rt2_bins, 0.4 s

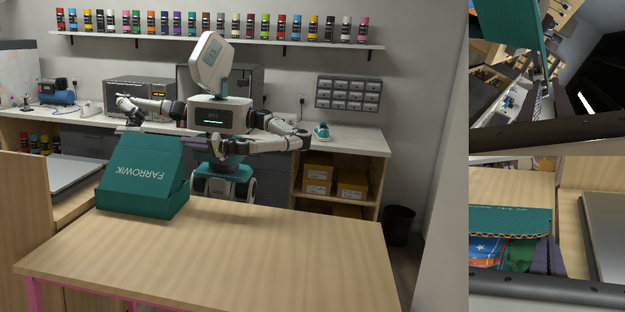R 524 -318 176, 77 3 -64, -2 -100 -7, 2. L 472 -18 276, 4 -100 0, 65 2 76, 22. Base. Camera 1939 621 747, -91 -26 -32, -28 96 4

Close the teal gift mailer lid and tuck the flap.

0 128 128 128 128 128 128 245 128 126 128 128 128 128 216 128 128 128
